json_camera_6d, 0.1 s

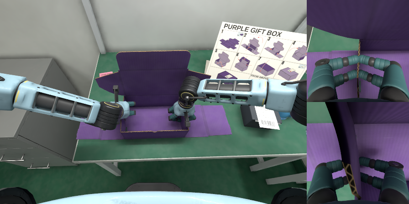R 125 76 691, 0 54 84, -100 2 -1, 0, tips 19 -6 108, 19 8 108, -19 7 106, -19 -7 106. L -132 24 655, 0 -7 100, 100 -2 0, 0, tips 18 7 108, 19 -4 107, -19 -7 108, -19 7 108. Base. Head 0 57. Camera 641, 0 -54 -84
{"right": {"position": [0.125, 0.076, 0.691], "rotation": [0.025, 0.843, -0.537, -1.000, 0.023, -0.011], "gripper": 0.000, "thumb": [0.019, -0.006, 0.108], "index": [0.019, 0.008, 0.108], "middle": [-0.019, 0.007, 0.106], "ring": [-0.019, -0.007, 0.106]}, "left": {"position": [-0.132, 0.024, 0.655], "rotation": [-0.016, -0.997, -0.070, 1.000, -0.016, 0.002], "gripper": 0.000, "thumb": [0.018, 0.007, 0.108], "index": [0.019, -0.004, 0.107], "middle": [-0.019, -0.007, 0.108], "ring": [-0.019, 0.007, 0.108]}, "base": [0.000, 0.000, 0.000], "head": [0.002, 0.996]}

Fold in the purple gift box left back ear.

{"right": {"position": [0.106, 0.078, 0.696], "rotation": [0.026, 0.840, -0.542, -1.000, 0.025, -0.009], "gripper": 0.001, "thumb": [0.019, -0.001, 0.105], "index": [0.019, 0.001, 0.104], "middle": [-0.019, 0.002, 0.105], "ring": [-0.019, -0.001, 0.104]}, "left": {"position": [-0.154, 0.026, 0.658], "rotation": [-0.019, -0.998, -0.057, 1.000, -0.019, 0.007], "gripper": 0.000, "thumb": [0.019, 0.005, 0.109], "index": [0.019, 0.000, 0.104], "middle": [-0.019, 0.000, 0.101], "ring": [-0.019, 0.000, 0.101]}, "base": [0.000, 0.000, 0.000], "head": [0.002, 0.996]}
